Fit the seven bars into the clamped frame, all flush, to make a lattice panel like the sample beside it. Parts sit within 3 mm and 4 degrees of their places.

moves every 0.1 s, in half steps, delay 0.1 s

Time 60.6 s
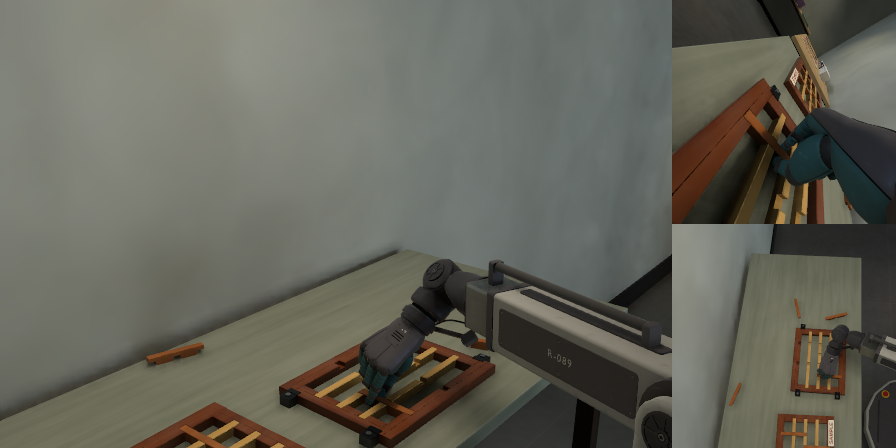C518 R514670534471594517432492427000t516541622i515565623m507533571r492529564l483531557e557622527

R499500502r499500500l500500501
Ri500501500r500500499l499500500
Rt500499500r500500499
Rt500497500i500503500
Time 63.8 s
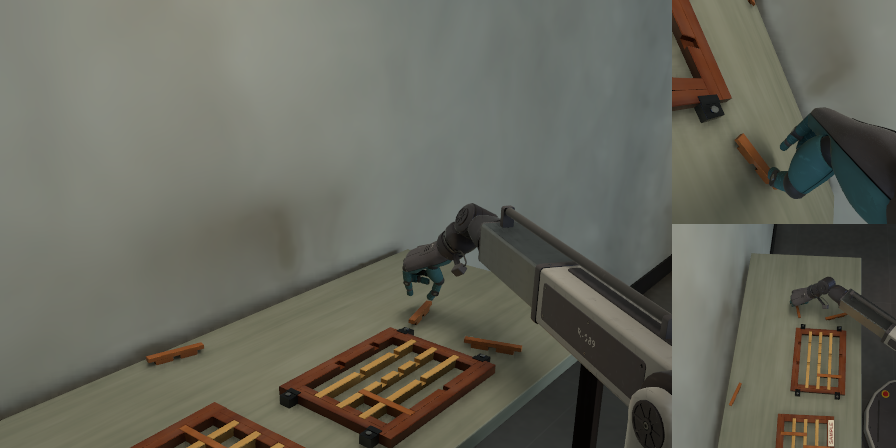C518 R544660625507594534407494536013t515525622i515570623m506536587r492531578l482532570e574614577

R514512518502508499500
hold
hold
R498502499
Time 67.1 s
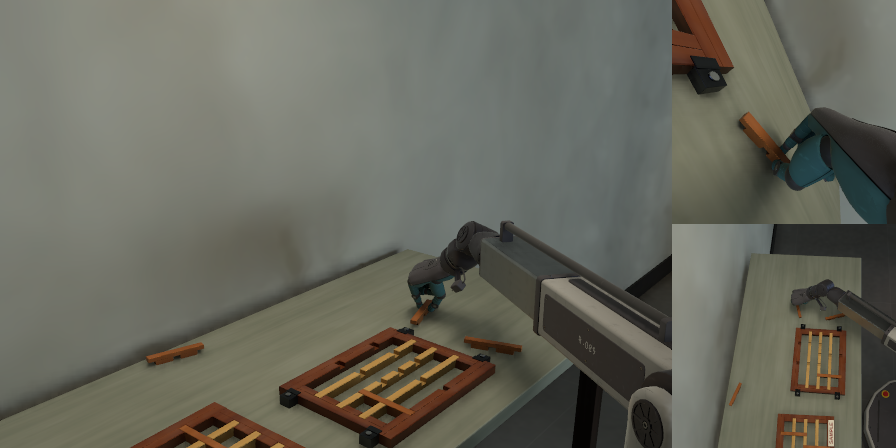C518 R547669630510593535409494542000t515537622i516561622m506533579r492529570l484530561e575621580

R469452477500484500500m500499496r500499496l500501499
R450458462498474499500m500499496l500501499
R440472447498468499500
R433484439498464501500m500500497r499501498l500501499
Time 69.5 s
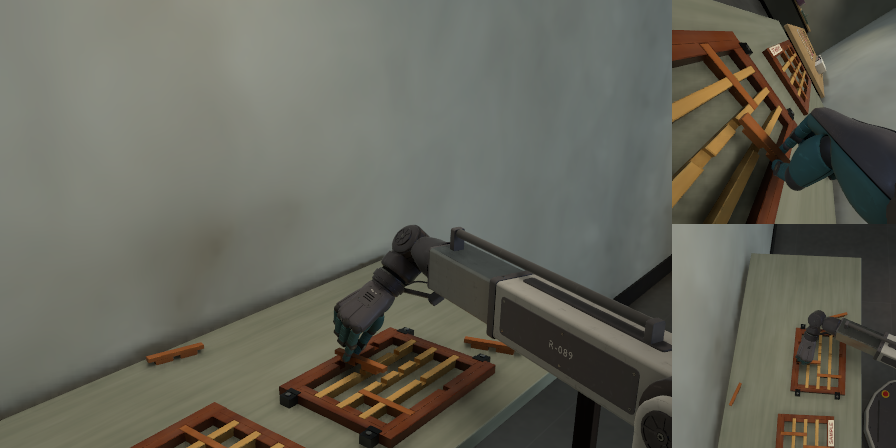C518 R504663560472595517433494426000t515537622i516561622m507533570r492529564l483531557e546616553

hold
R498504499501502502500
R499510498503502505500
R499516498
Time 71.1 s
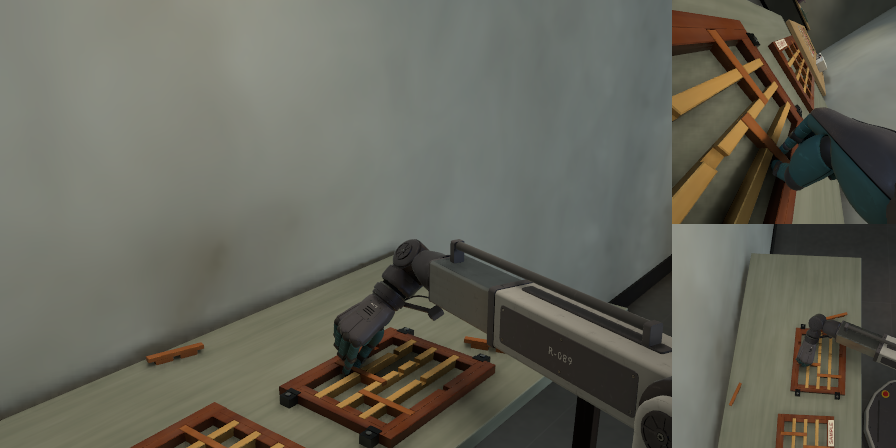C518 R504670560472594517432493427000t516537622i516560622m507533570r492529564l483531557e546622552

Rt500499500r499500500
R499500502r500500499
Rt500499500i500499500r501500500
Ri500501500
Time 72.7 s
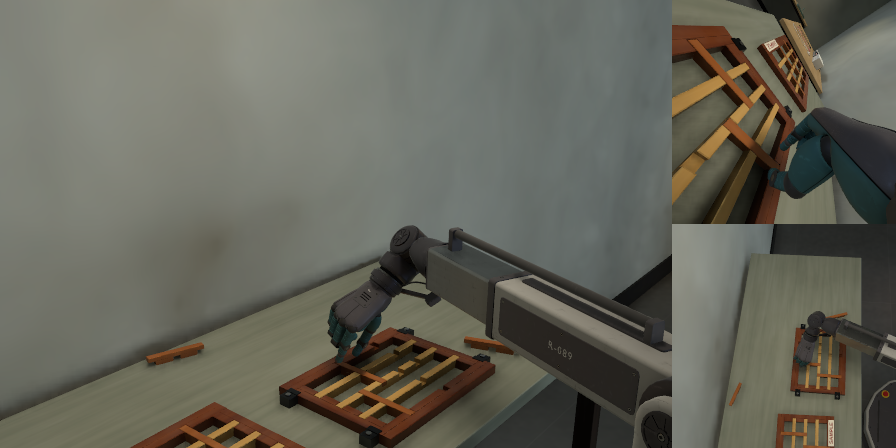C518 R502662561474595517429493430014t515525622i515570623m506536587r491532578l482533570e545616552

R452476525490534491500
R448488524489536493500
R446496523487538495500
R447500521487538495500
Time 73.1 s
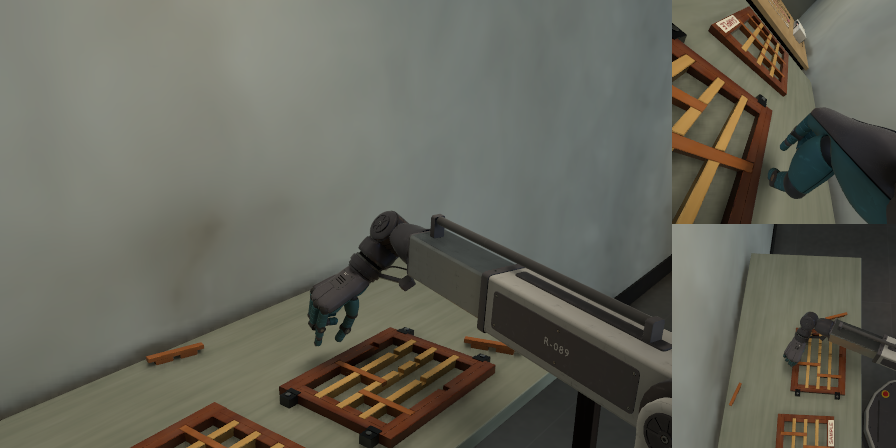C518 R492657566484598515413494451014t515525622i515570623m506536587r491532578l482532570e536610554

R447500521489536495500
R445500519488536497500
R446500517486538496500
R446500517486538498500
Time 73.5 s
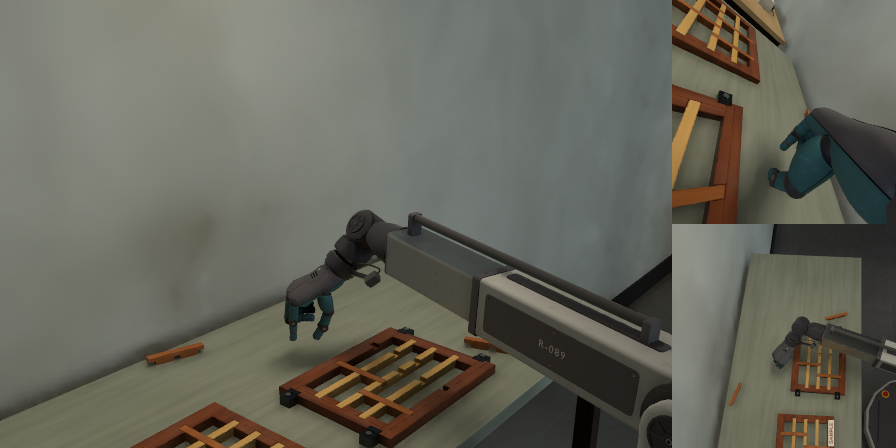C518 R481657569491599508403494477014t515525622i515570623m506536587r491532578l482532570e527610555

R444500516488536499500
R445500514487536501500
R443500512487538501500
R443500512487538503500
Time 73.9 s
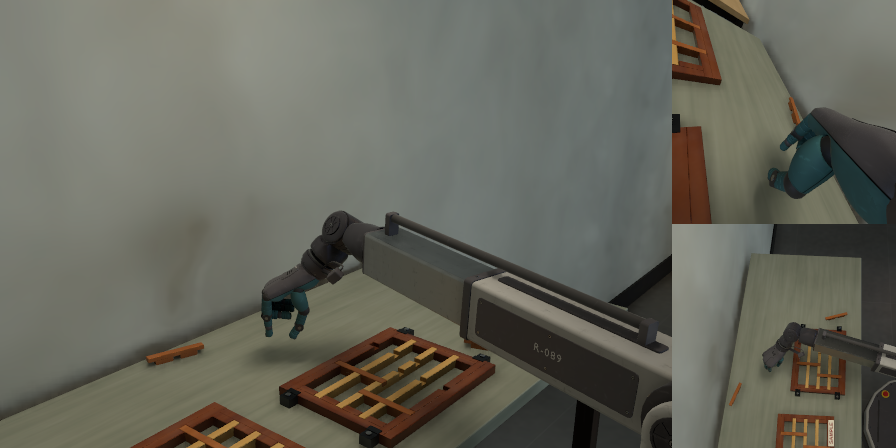C518 R469657572494600500400494504014t515525622i515570623m506536587r491532578l482532570e517610555

R443500514487536503500
R441500513487536503500
R441500511486538505500
R441500511486538507500
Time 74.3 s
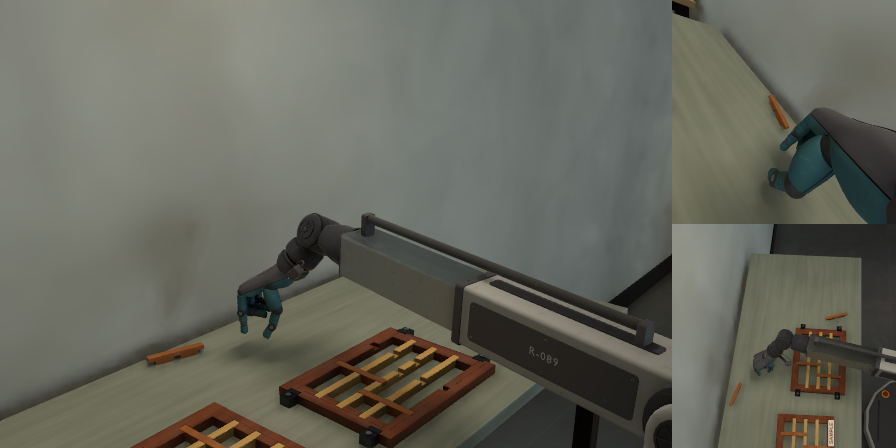C518 R456657574491599492405494531014t515525622i515570623m506536587r491532578l482532570e506610555

R443500512488538507500
R441500511490536508500
R441500511490536508500
R443502514489538510500
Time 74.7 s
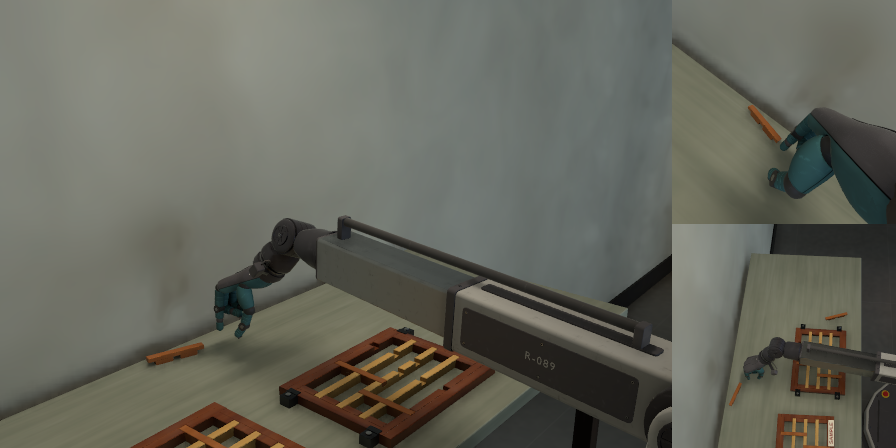C518 R444657576483598486417494556014t515525622i515570623m506536587r491532578l482532570e496611553

R443504512489538510500
R447510513491536510500
R449514512493532511500
R460518510494528509500
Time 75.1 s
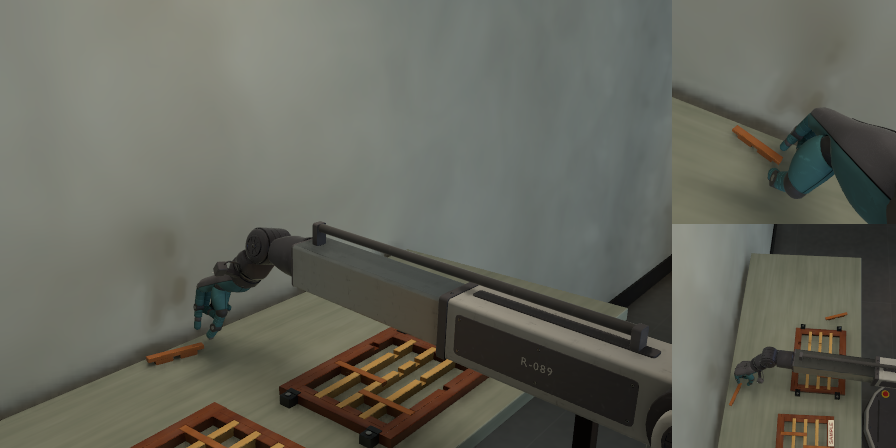C518 R431659579473595484436494576014t515525622i515570623m506536587r491532578l482532570e485613551

R469518506494522507500
R480516505497516505500
R488512505499510504500
hold
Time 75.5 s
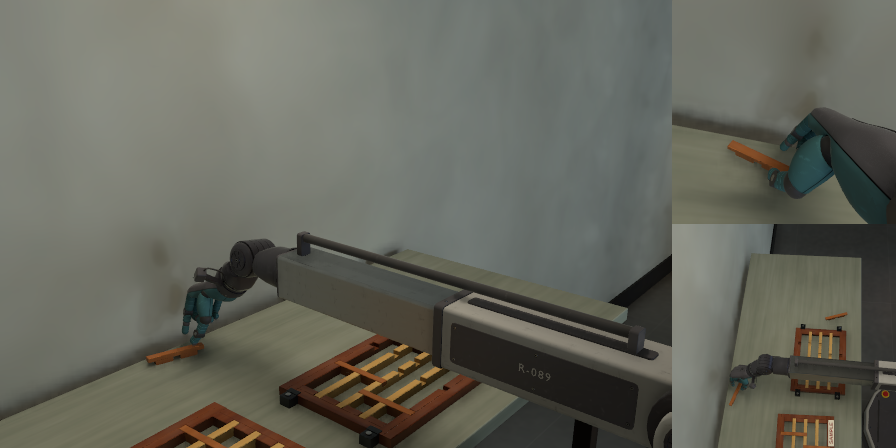C518 R425662580466593485448495585014t515525622i515570623m506536587r491532578l482532570e479618550

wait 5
R502498501
hold
hold
hold
R500500500
R498504499
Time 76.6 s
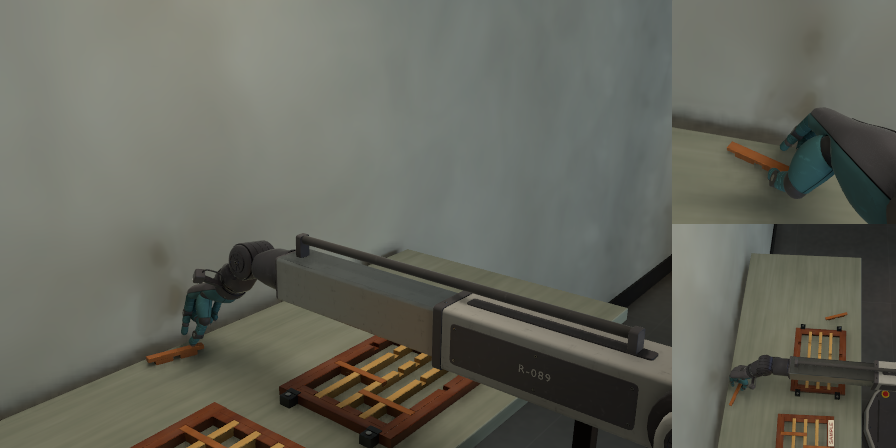C518 R425662580466593485448494585014t515525622i515570623m506536587r491532578l482532570e478618549

R496510499
R496512499
R499510498
R500510500
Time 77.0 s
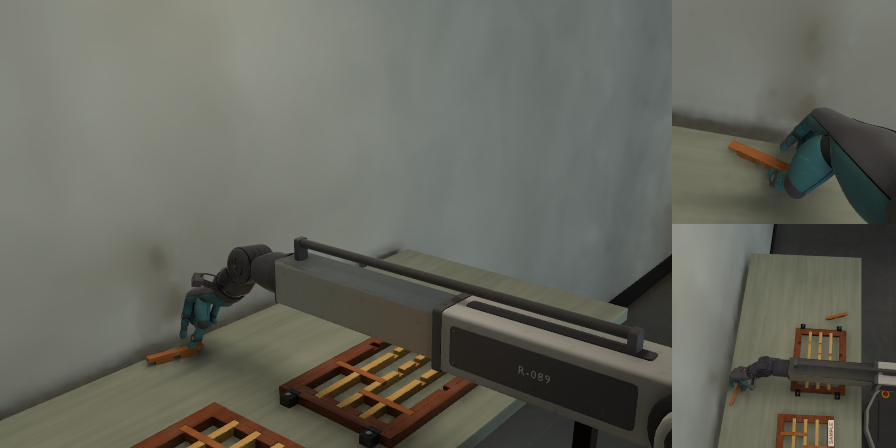C518 R424664580466593485448494586014t515525622i515570623m506536587r491532578l482532570e478620549

R500512500t500502500i500498500
R500512500t500505500i500495500
R500512500t500506499i500494499
R501512502t500506499i500494499
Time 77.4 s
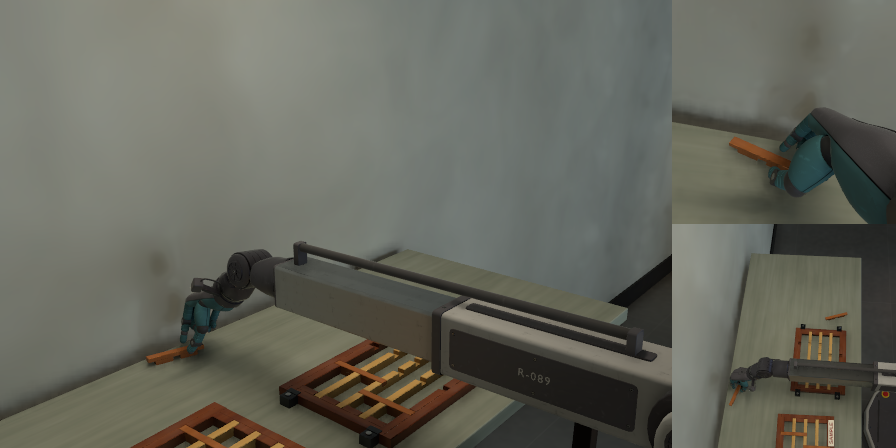C518 R424667579466593485448494585009t515528622i515567623m506536587r491532578l482532570e478622549

R501512502t500505500i500497500
R500510500i500501500
R500508500t500503500i500501500
Rt500504500i501497500
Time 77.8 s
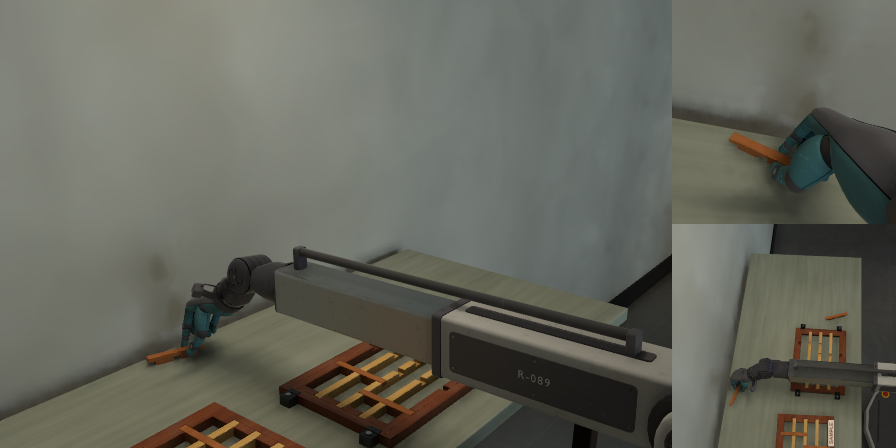C518 R424669579466593485448494585002t515533622i516564622m506536587r491532578l482532570e478624549

Rt500504500i500498500
Rt500504500i499500500
Rt500503499
Rt501507497i501494499m500499497r500499497l501500498
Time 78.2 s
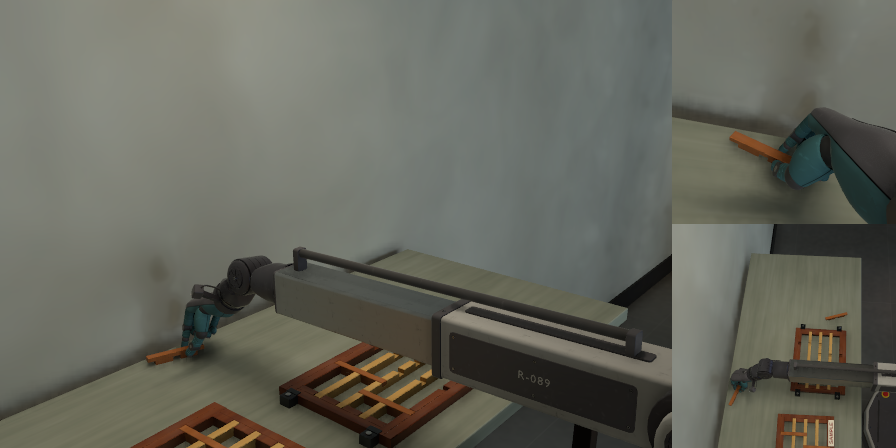C518 R424670579466593485448494585000t515537622i516564622m506536587r491532578l482532570e478625549

Rt501511495i502488497m500498496r500499496l502499496
Rt501511495i502488497m500498496r500499496
Rt501513496i502486497m501498496r500499496l502499496
Ri502487497m501498496r500499496l501499496
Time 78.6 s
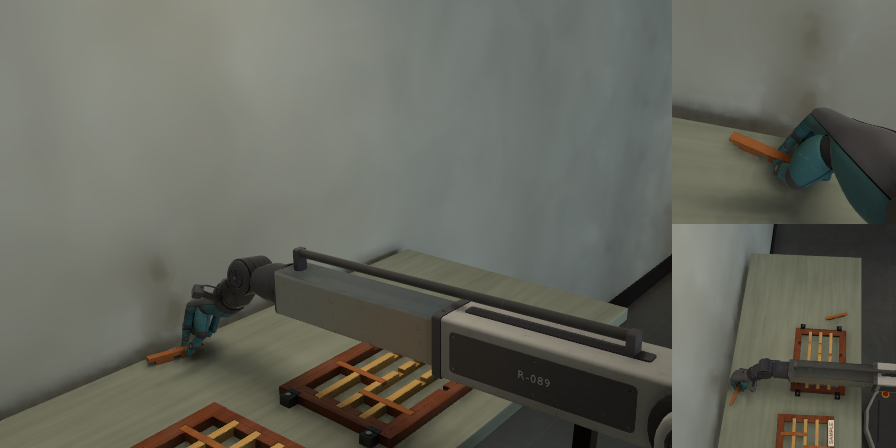C518 R424670579466593485448494585000t515538621i516562622m506534583r491531575l483531566e478625549

Rm500499496r500499496l501499496
R502494501t502514494i502489497m500499496r500499496l501499496
R502482501t501515494m500499496r500499496l501500497
R505466503500504500500t502515494m500499496r500499496l500500498
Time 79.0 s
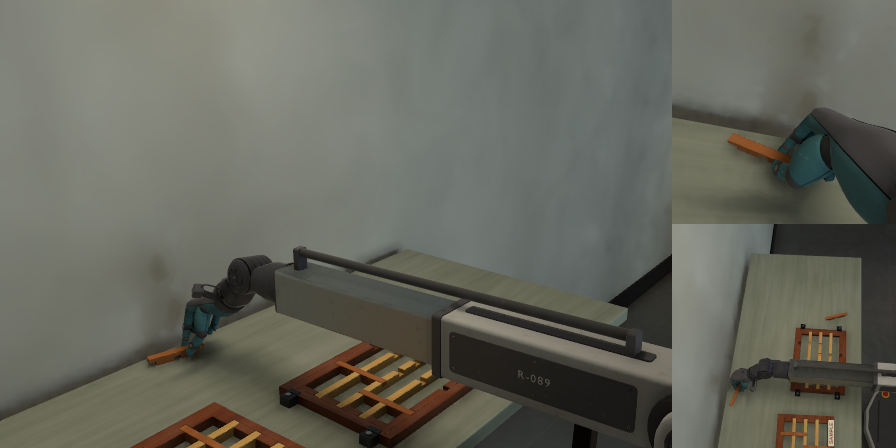C518 R424669579466593485448494585000t515537622i517561622m507533578r492529570l484530561e478624549

R518452509500510500500m500499496r500499496l500501498
R537450516500518500500m500499496r500500496
R558460522499528502500
R572474525499536502500m500500497r500500496l500500499
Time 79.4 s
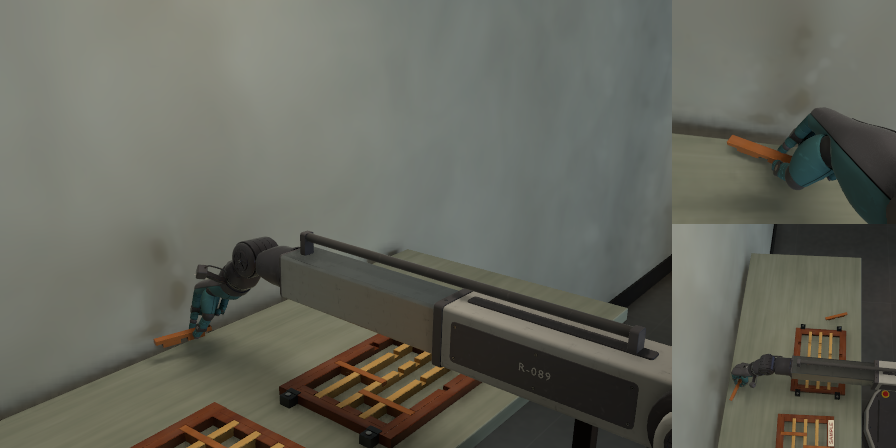C518 R429659582464593489457494590000t515537622i517561622m507532573r492529567l483531558e480617548

R580488525500538500500
R585496524500540500500
R586500520500540500500
R589500517500538500500
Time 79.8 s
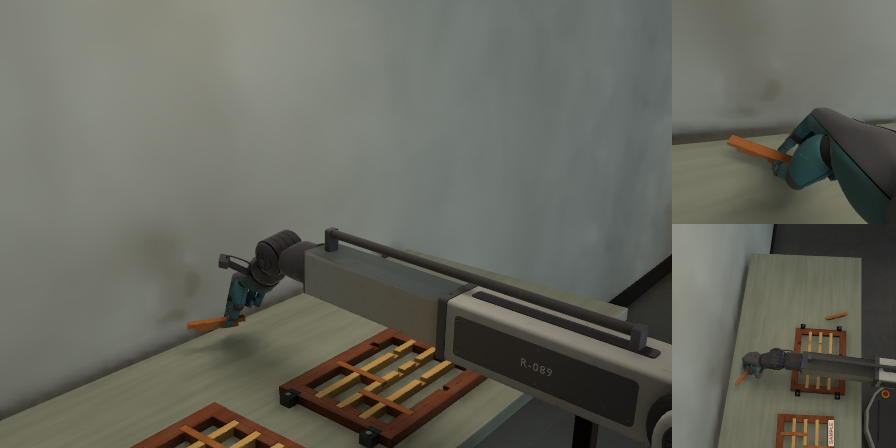C518 R446657587461592499484494598000t515537622i517561622m507532571r492528564l483531556e491614545

R590500513500538500500
R592500512500540500500
R593502508500540500500
R592502504500538500500
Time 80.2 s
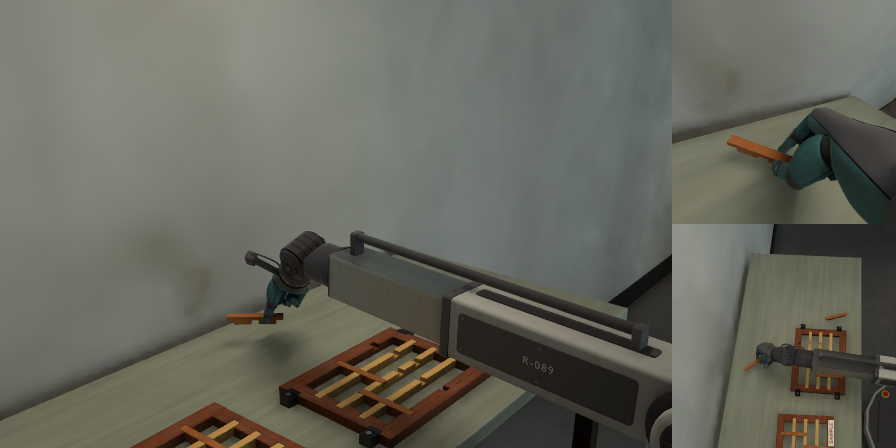C518 R465657590462592510511494599000t515537622i517561622m507532571r492528564l483531556e501614541

R595502500500538500500
R596500498500540500500
R597500494500540500500t504515494i501490497m500501499
R596502490500540500500
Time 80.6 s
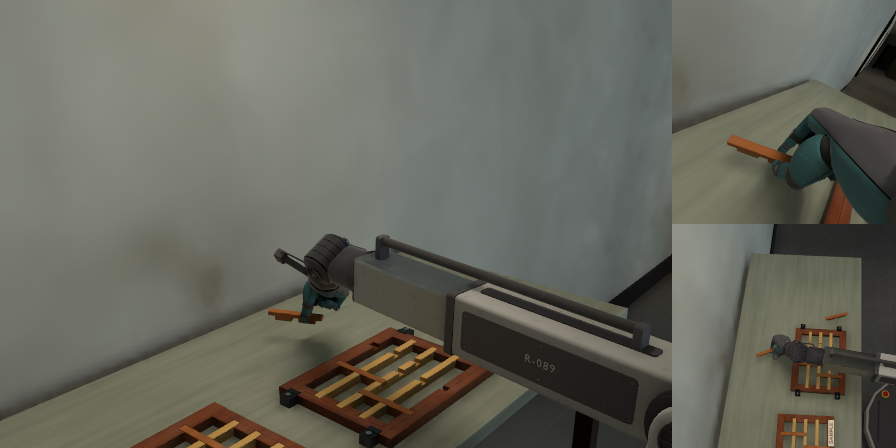C518 R485657590465591520539495592000t515537622i517561622m507532571r492528564l483531556e511614536

R593506485501538498500
R585508485501534498500
R572514486501530498500
R555518488500524500500
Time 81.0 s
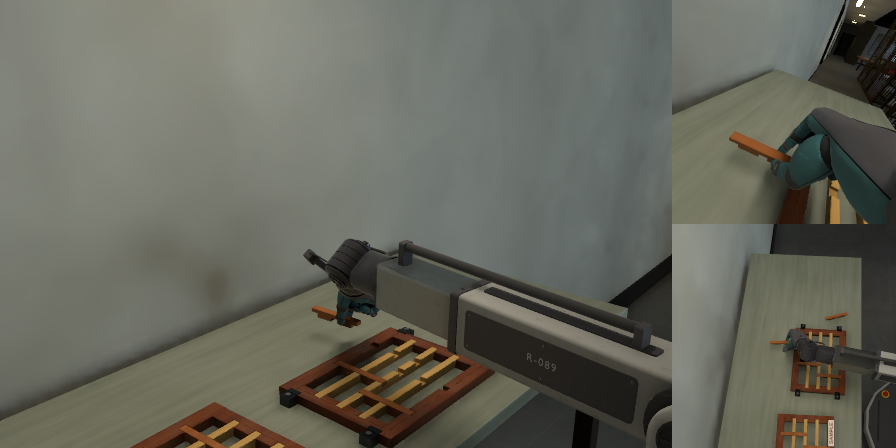C518 R504658588471591529561494579000t516537622i516561622m507533570r492528564l483531556e520615531

R536518491498516499500
R522512495
R509506498501504498500
hold
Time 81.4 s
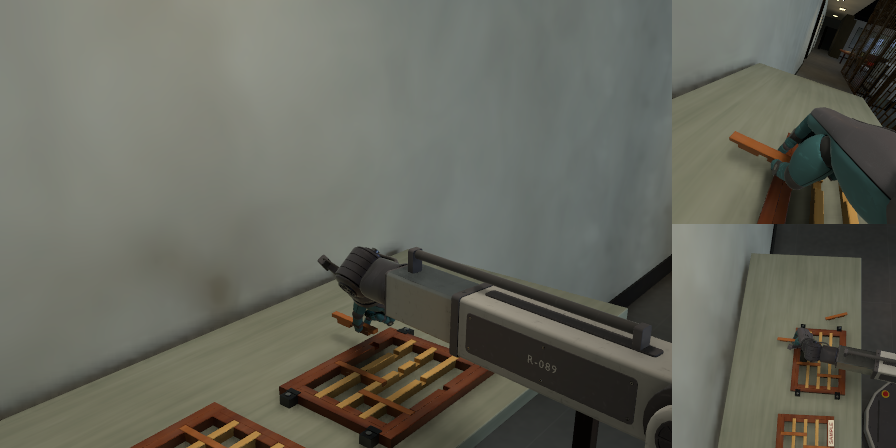C518 R511661586474591531568495573000t516537622i516561622m507533570r492528564l483531556e524617529

hold
hold
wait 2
R499502502t501515494
hold
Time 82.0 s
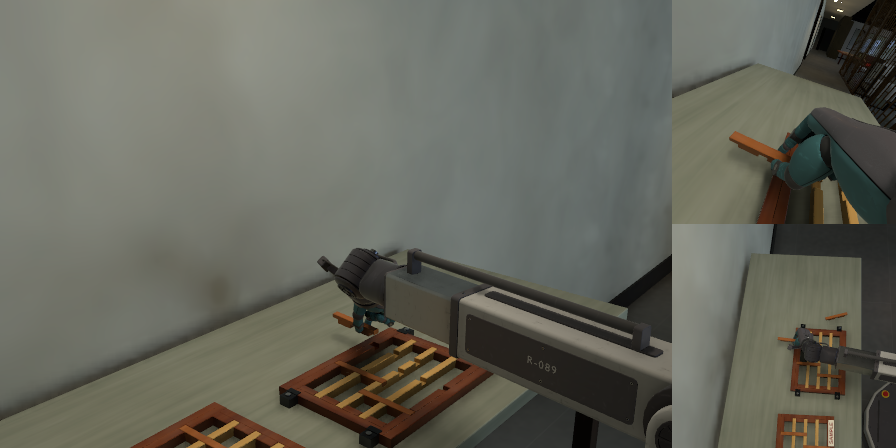C518 R511661586474591532569494572000t516537622i516561622m507533570r492528564l483531556e524618529

hold
hold
B497500500
B486499500
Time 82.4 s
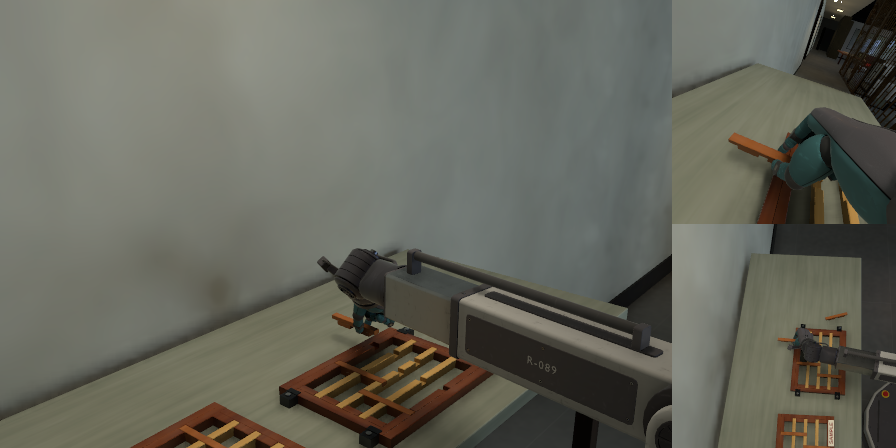C518 R511661586474591532569494572000t516537622i516561622m507533570r492528564l483531556e524618529

B471499501
B458498501
B452498501
B455498500
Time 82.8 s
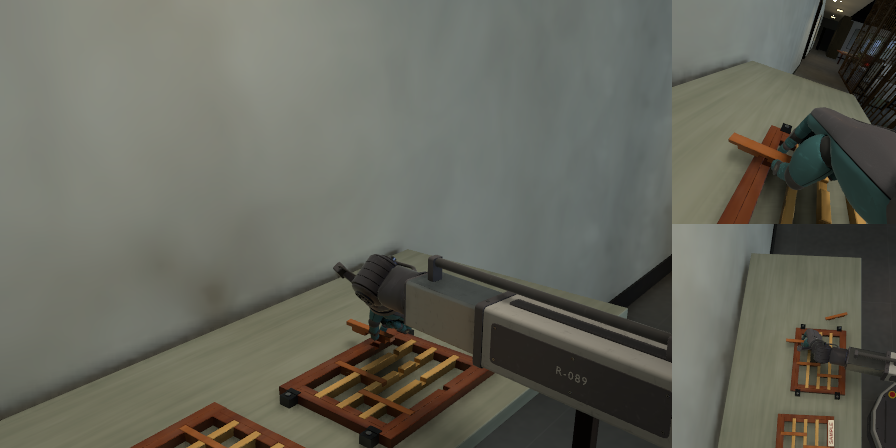C518 R520661577474591532569494573000t516537622i516561622m507533570r492528564l483531556e531618522

B467498500
B484499500
R495506505
R495504505498500499500
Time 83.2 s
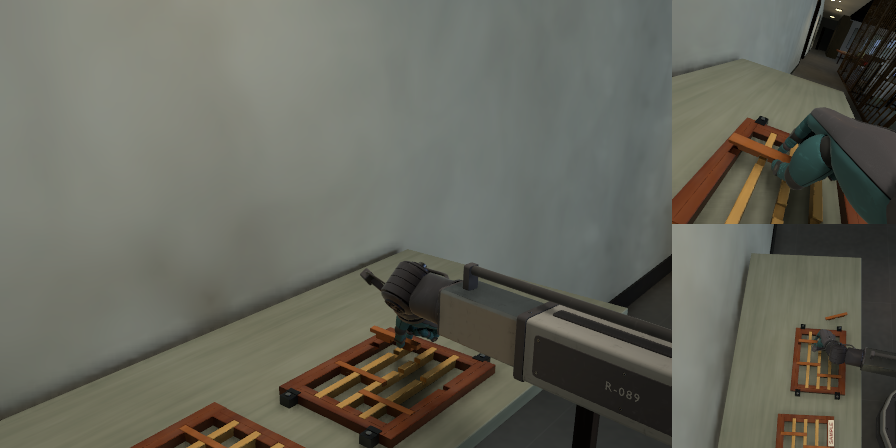C518 R529661569474591532569494573000t515537622i516561622m507533570r492528564l483531556e542618513

hold
hold
hold
hold
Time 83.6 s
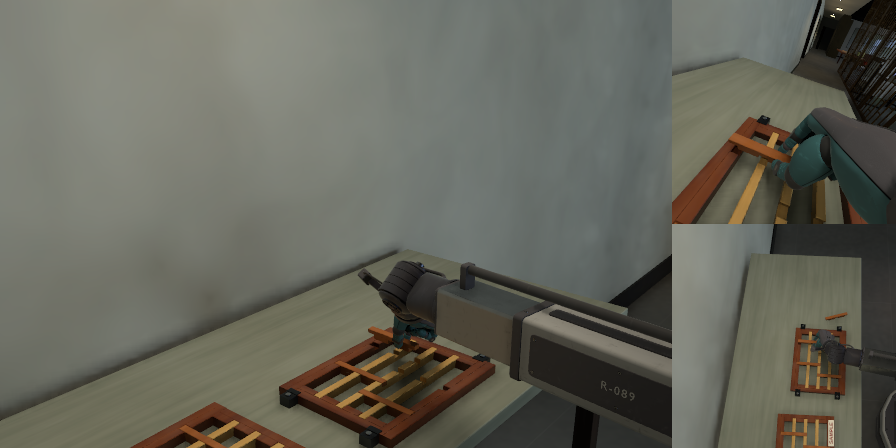C518 R529661570474591532569494573000t515537622i516561622m507533570r492528564l483531556e542618513

hold
R503506505493498504500
R508512510485496509500
R506516508488496505500
R501518502
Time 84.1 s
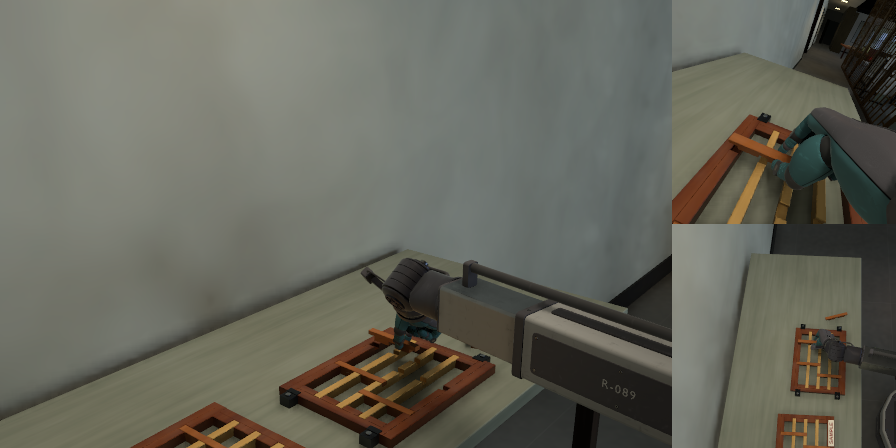C518 R529662570471592527568500574000t515537622i516561622m507533570r492528564l483531556e544617515

R500520500498500499500
R499522502
R499520502500498500500
R500516500500496500500
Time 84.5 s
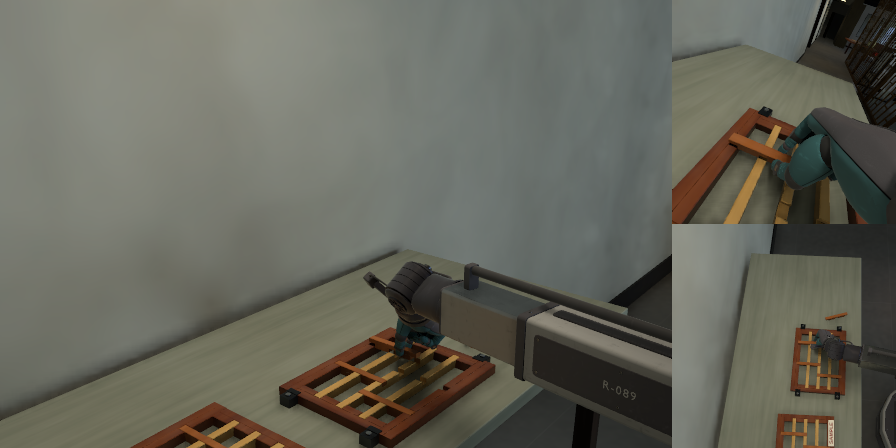C518 R529666570471592524567502574000t515537622i516561622m507533570r492528564l483531556e544620516

R502510501499502502500
R503508503501506502500
R501506502
R500504500502498501500
